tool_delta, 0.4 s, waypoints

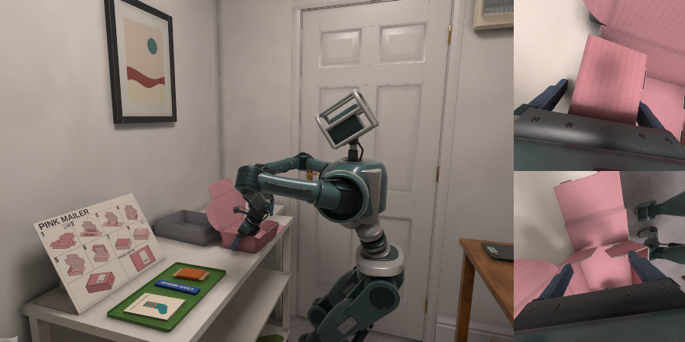R 17 463 1545, 0 100 0, 90 0 -43, 101. L -80 544 1358, -47 85 24, 40 -4 92, 110. Base. Camera 574, 0 17 99, 100 1 0

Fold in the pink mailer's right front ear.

R494500509500500500500 L490495518499504499500 B500500500
